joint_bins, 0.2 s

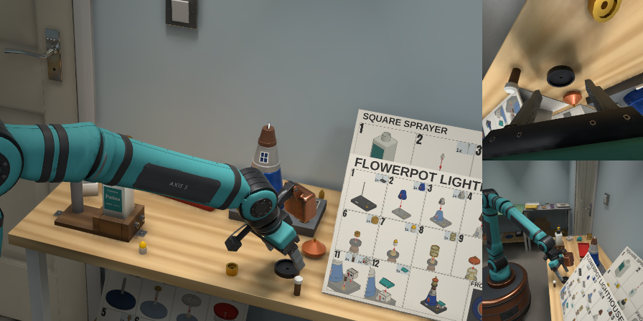R joints 26 4 112 9 34 -17, 711 -291 48, 48 -13 -87, 26 97 0, 80. Camera -545 -969 1069, 73 47 -49, 56 -82 5

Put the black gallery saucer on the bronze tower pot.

128 131 129 129 124 127 186
